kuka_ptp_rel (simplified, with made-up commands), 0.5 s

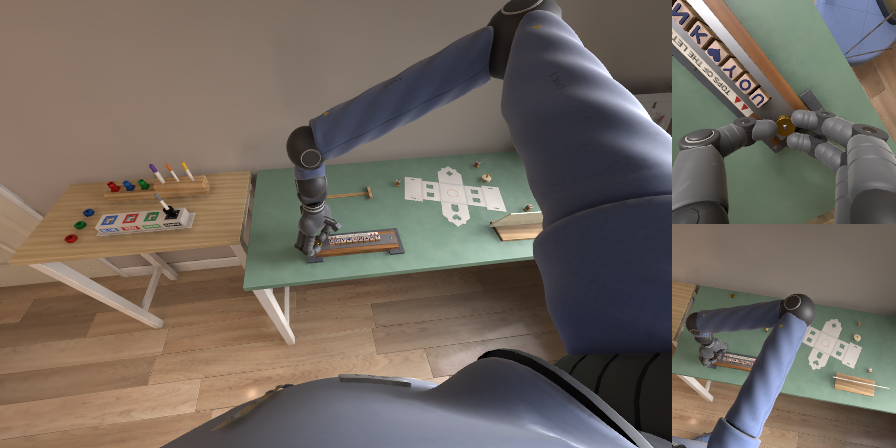R joints 99 21 -116 120 -66 -3 51, 585 -14 829, -1 0 -100, -72 70 1, 13, tips 0 -19 158, 15 18 161, -15 15 160. Torso joints 688. Base. Camera 132 -14 1498, 62 -8 -78, -14 -99 0

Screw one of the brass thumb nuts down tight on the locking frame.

GRIP(22.4)
SET_thumb({thumb_x 0.0, thumb_y -12.6, thumb_z 4.2})
SET_index({index_x 0.0, index_y 11.5, index_z 4.3})
SET_middle({middle_x 0.0, middle_y 12.2, middle_z 4.2})
